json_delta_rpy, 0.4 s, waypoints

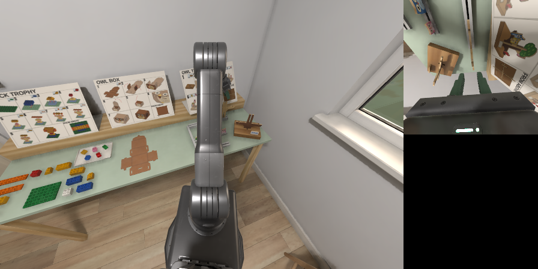R 739 -82 221, 17 -38 -91, 91 40 0, 30. Base. Camera -88 9 711, 68 7 -73, 10 -100 0

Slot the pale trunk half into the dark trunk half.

{"arm": {"position": {"x": 4.7, "y": 4.9, "z": -55.1}, "rotation": {"roll": 0.0, "pitch": -0.4, "yaw": 1.4}}, "base": {"forward": 0.1, "left": 0.1, "turn_left": 0.0}}
